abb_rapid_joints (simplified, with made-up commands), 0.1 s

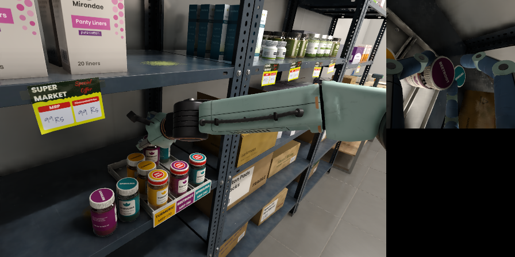R joints -23 3 94 -70 28 136, 653 143 1001, 86 -7 -50, 18 -88 43, 45, tips 0 -33 147, 21 12 144, -28 20 147. Torso joints 19. Base. Camera 104 416 1295, 72 -57 -40, -59 -80 8
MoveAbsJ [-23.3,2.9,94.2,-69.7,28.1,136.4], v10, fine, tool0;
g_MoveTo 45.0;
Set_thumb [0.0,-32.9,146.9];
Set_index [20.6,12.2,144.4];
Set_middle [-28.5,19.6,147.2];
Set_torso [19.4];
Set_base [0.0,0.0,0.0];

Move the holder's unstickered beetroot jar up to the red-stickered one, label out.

MoveAbsJ [-19.6,-1.0,96.9,-51.8,19.7,114.0], v800, fine, tool0;
g_MoveTo 29.8;
Set_thumb [0.0,-24.7,145.0];
Set_index [20.1,12.0,144.3];
Set_middle [-20.4,9.6,144.2];
Set_base [0.1,0.0,0.0];
